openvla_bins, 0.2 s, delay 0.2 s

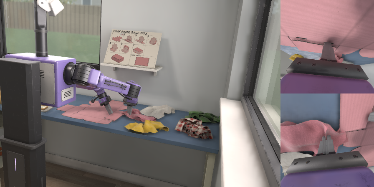R -81 145 1820, -11 93 35, -95 -20 24, 3. L -221 141 1815, 42 90 9, 30 -23 92, 0. Base. Camera 629, 7 -96 -25

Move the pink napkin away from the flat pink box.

130 129 125 137 127 132 0 128 128 128 128 128 128 1 128 128 128
